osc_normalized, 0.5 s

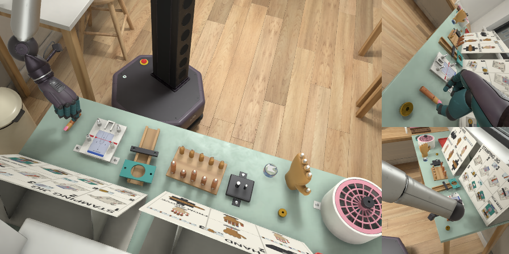R 607 186 55, 25 7 -97, -27 96 0, 18, tips 15 23 124, 15 70 125, 6 43 74, -10 40 67, -22 39 60. Base. Camera 848 812 942, -45 -30 -84, -64 76 7

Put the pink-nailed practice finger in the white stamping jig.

[-0.015, -0.003, -0.181, 0.001, 0.003, -0.029, 0.70, 0.005, 0.013, 0.003, 0.002, -0.014, 0.000, 0.001, 0.005, -0.002, 0.000, 0.000, -0.007, -0.001, 0.000, -0.001, 0.000, 0.000, 0.000]
